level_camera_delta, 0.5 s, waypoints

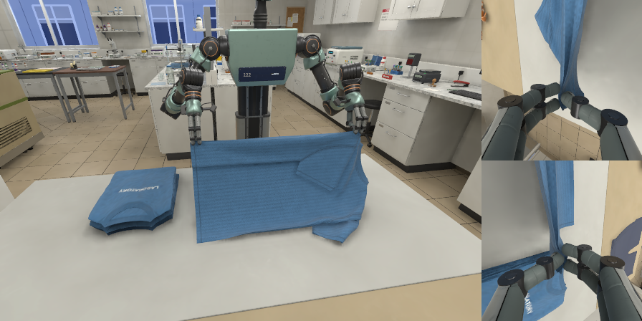R -165 347 778, 8 85 -53, 12 -53 -84, 0, tips 0 -6 142, 12 8 145, -12 8 145. L 452 347 865, 8 85 -53, -11 53 84, 0, tips 0 8 143, 12 -9 145, -12 -9 145. Base. Camera 1412, -1 48 88, 100 1 0

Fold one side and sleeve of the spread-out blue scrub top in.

R500503492500500500500t500515491i500487494m500487494 L502503492499500500500t500484492i500514493m500514493 B472500500
